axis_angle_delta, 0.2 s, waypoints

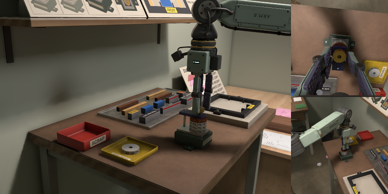R 619 -150 116, 0 0 -100, -14 99 0, 35. Camera 260 530 348, 60 -75 -27, -78 -63 1

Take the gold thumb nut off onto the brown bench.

rotation: 0.00 0.00 -1.00 26.5
